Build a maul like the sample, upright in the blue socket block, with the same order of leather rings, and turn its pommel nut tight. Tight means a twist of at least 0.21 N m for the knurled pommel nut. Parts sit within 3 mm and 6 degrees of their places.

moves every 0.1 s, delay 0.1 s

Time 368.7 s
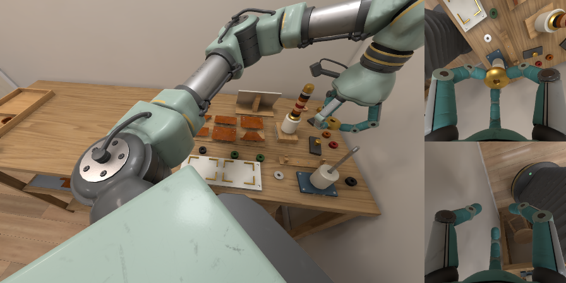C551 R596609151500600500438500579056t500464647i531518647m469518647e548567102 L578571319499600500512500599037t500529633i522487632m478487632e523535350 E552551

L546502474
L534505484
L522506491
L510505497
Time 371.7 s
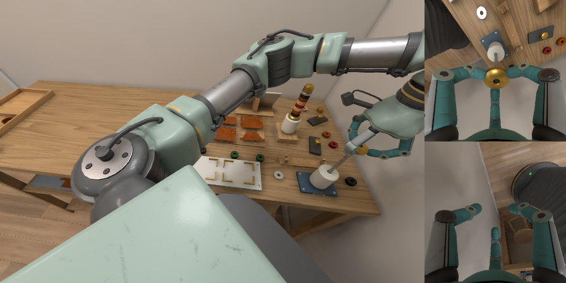C551 R596609151500600500438500579056t500464647i531518647m469518647e548567102 L592583312500600501512499599037t500529632i522487632m478487632e532543343 E552551

L499509500
L499521500
L499536501
L499545501
L499545501
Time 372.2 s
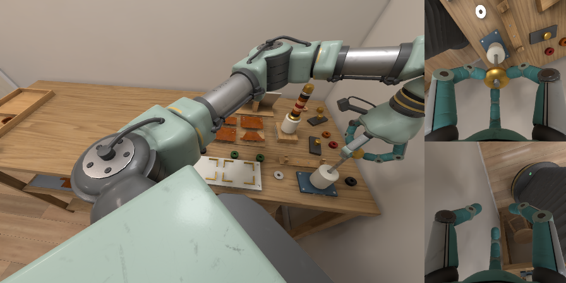C551 R596609151500600500438500579056t500464647i531518647m469518647e548567102 L592591312500600501512499599037t500529632i522487632m478487632e532550344 E552551

L498539500
L498526500
L499516500
hold
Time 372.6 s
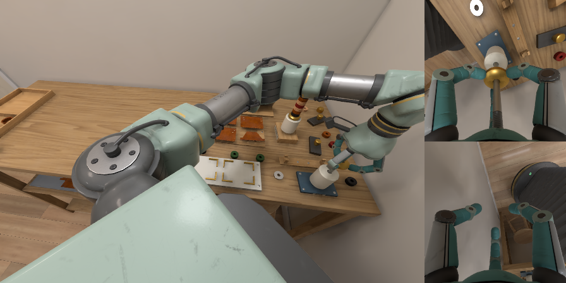C551 R596609151500600500438500579056t500464647i531518647m469518647e548567102 L592603312500600501512499599037t500529632i522487632m478487632e532558344 E552551

L499502500
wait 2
Lt500496498i494503497m507503497
Lt500501500i499500500m501500500
Lt500502500i501499500m499499500
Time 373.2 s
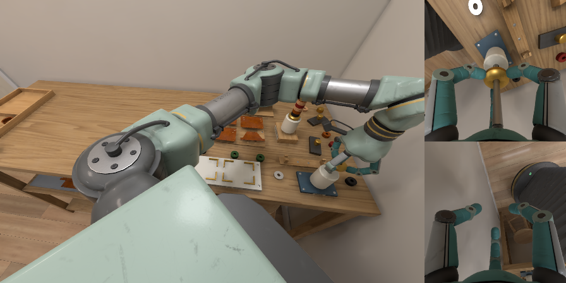C551 R596609151500600500438500579056t500464647i531518647m469518647e548567102 L593604312500600501512499599038t500529632i522487632m478487632e532558344 E552551

Lt500503500i502499500m498499500
Lt500503501i503498500m497498500
Lt500506505i509495506m491495506
Lm492496506
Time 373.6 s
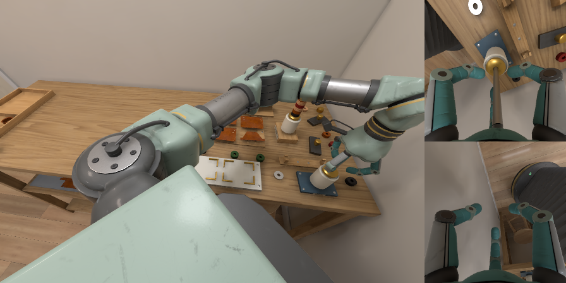C551 R596609151500600500438500579056t500464647i531518647m469518647e548567102 L593604312500600501512499599044t500533633i525485633m475485633e532558344 E552551

hold
Lt500501502
hold
hold
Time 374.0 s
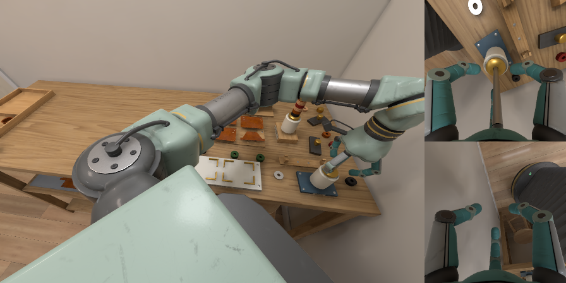C551 R596609151500600500438500579056t500464647i531518647m469518647e548567102 L593604312500600501512499599057t500537638i532481639m468482639e532558344 E552551

Lt500500499
Lt500501500
hold
Lt500500501
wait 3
L498493500
L498480500e503490498
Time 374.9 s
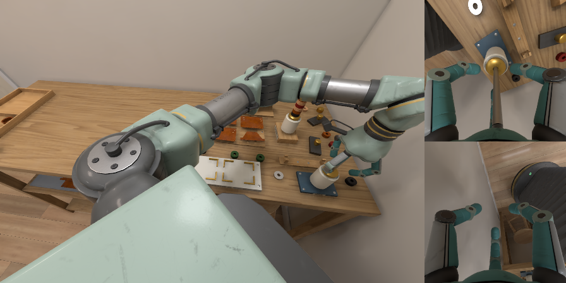C551 R596609151500600500438500579056t500464647i531518647m469518647e548567102 L593604312500600501512499599058t500537639i532481639m468482639e532558344 E552551

L498461500
L499443500
L497432501
L495427502
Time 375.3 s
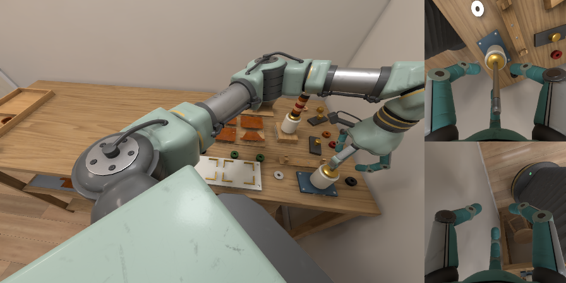C551 R596609151500600500438500579056t500464647i531518647m469518647e548567102 L593592312500600501512499599058t500537639i532481639m468482639e532547344 E552551

L486431509
L474439519
L460450530500500499500
L450461537499500498500
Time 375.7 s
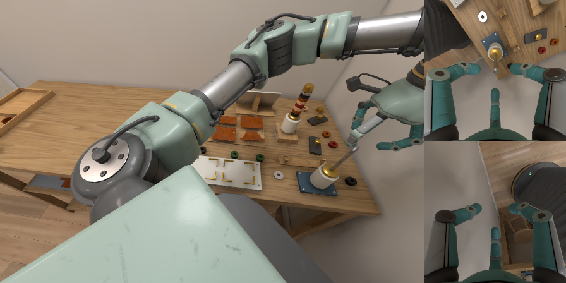C550 R596609151500600500438500579056t500464647i531518647m469518647e548567102 L588571315500600501512499599058t500537639i532481639m468482639e526532346 E552551

L444472541e447488533
L442482543499500499500e443496533
L445493541500500499500e444503530
L450503536e449510526
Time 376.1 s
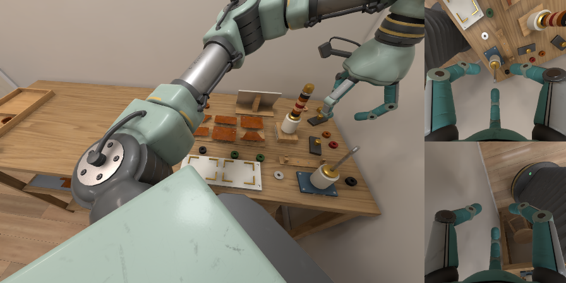C551 R596609151500600500438500579056t500464647i531518647m469518647e548567102 L571562328502600500512500599058t500537639i532481639m468482639e508529357 E552551

L460511528e458513520
L472514520499500500500
L483512512
hold
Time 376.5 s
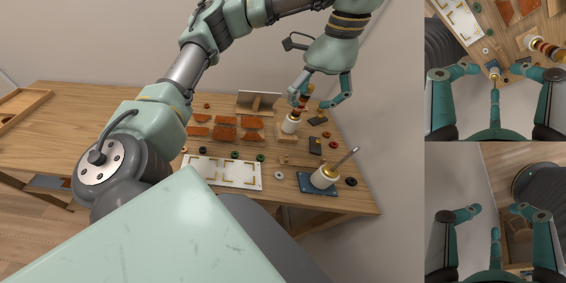C551 R596609151500600500438500579056t500464647i531518647m469518647e549567102 L559565337503600500512500599058t500537639i532481639m468482639e497533362 E552551

hold
hold
hold
Lt500502501i502499501m498499501
Lt500513506i511494506m489494506
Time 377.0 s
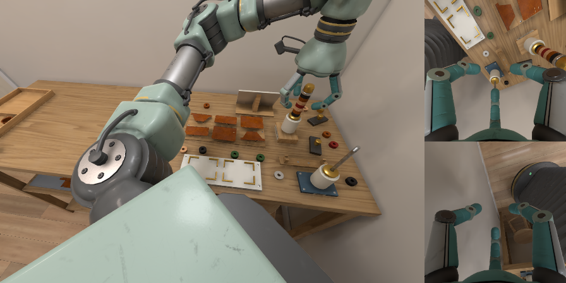C551 R596609151500600500438500579056t500464647i531518647m469518647e548567102 L558566338503600499512500599058t500537639i532481639m468481639e496534363 E552551

Lt500529509i521489509m479488509
Lt500538507i534481507m466481507
Li525485503m474485503
Li518489499m482490499
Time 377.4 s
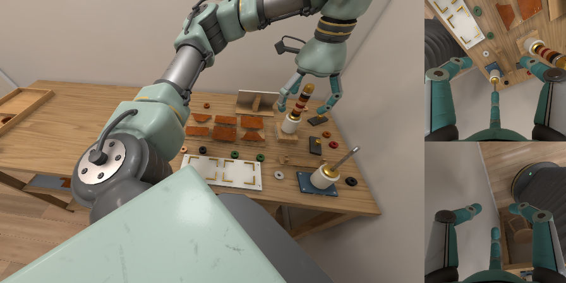C551 R596609151500600500438500579056t500464647i531518647m469518647e548567102 L558566338503600499512500599120t500570649i558467648m442466648e496534363 E552551

Lt500508498i508495498m492495498
hold
hold
hold
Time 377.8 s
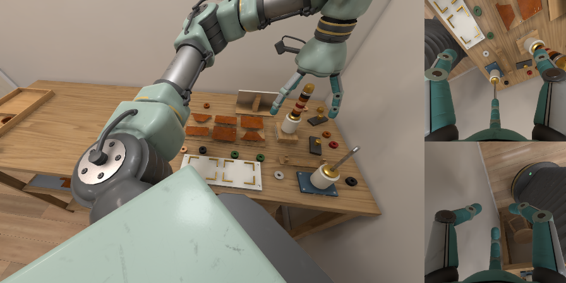C551 R596609151500600500438500579056t500464647i531518647m469518647e548567102 L558566338503600499512500599142t500582647i570459647m430459647e496534363 E552551

Lt500498500i498501500m502501500
Lt500486500i491505500m509505500
Lt500487500i489506500m511506500
Lt500489500i490506500m510506500
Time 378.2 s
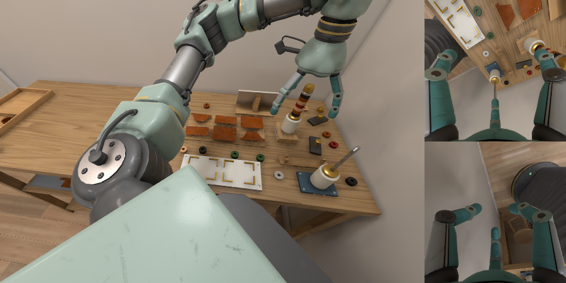C551 R596609151500600500438500579056t500464647i531518647m469518647e548567102 L558566338503600499512500599133t500574647i565462647m435462647e496534363 E552551

Lt500494500i490506500m510506500
Lt500495500i490506500m510506500
Lt500495500i490506500m510506500
Lt500494500i490506500m510506500
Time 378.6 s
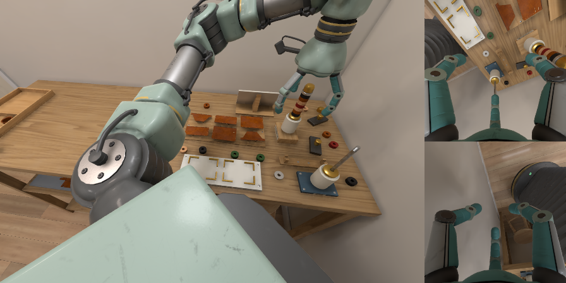C551 R596609151500600500438500579056t500464647i531518647m469518647e548567102 L558566338503600499512500599108t500565647i552470647m448470647e496534363 E552551

Lt500493500i490506500m510506500
Lt500492500i490506500m510506500
Lt500491500i490506500m510506500
Lt500491500i490506500m510506500
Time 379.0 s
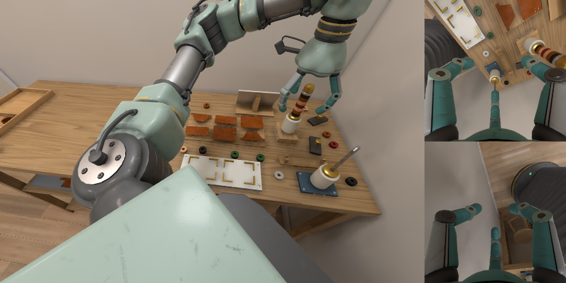C551 R596609151500600500438500579056t500464647i531518647m469518647e548567102 L558566338503600499512500599085t500556647i541476647m459476647e496534363 E552551

Lt500491500i496503500m504503500
Lt500490500i495503500m505503500
Lt500488500
Lt500499500
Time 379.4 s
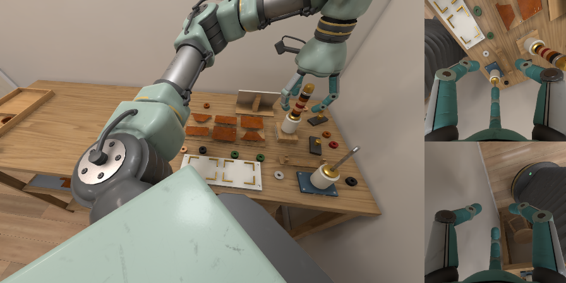C551 R596609151500600500438500579056t500464647i531518647m469518647e548567102 L558566338503600499512500599066t500545647i534481647m466481647e496534363 E552551

Lt500496499i491505498m509505498
Lt500495500i499500500m501500500
Lt500493499i495503499m505503499
Lt500497500i503498501m497498501
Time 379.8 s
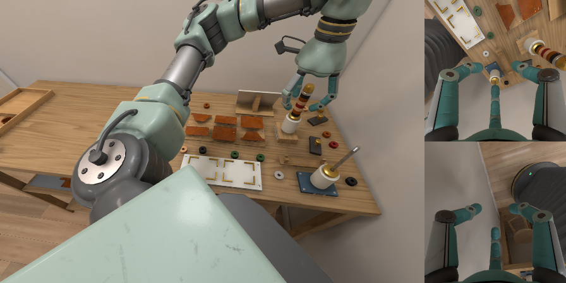C551 R596609151500600500438500579056t500464647i531518647m469518647e548567102 L558566338503600499512500599053t500538647i529483646m471483646e496534363 E552551

Lt500499500
hold
hold
B501499498
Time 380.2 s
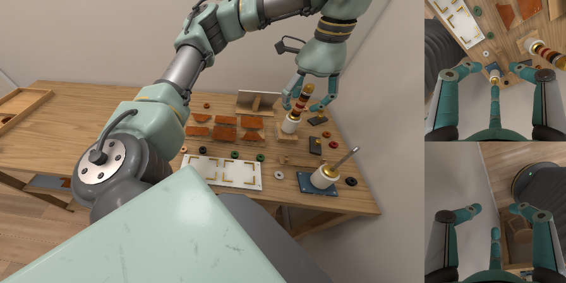C551 R596609151500600500438500579056t500464647i531518647m469518647e548567102 L558566338503600499512500599055t500536646i531482647m469482647e496534363 E552551

B506495487
B514488469
B522480451
B527475439
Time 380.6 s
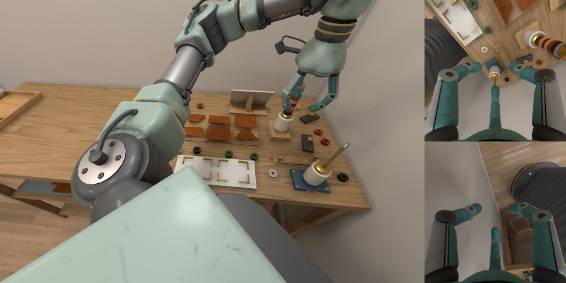C551 R597608151501600500438501579056t500464647i531518647m469518647e551567101 L559566338504600499512501599056t500536646i531482647m469482647e498534362 E552551

B529473435
B528474438
B523479450
B515487467
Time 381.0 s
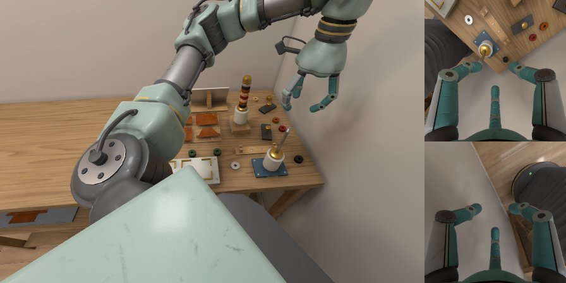C551 R595609151499600500438500579056t500464647i531518647m469518647e546567102 L557567338502600499512500599056t500536646i531482647m469482647e494534363 E552551

hold
hold
L495499502500500499500
hold
